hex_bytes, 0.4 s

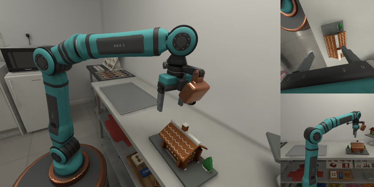R 128 235 414, 0 100 0, 89 0 46, 90. Camera 473, 2 42 91, 100 -5 0

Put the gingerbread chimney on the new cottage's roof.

done
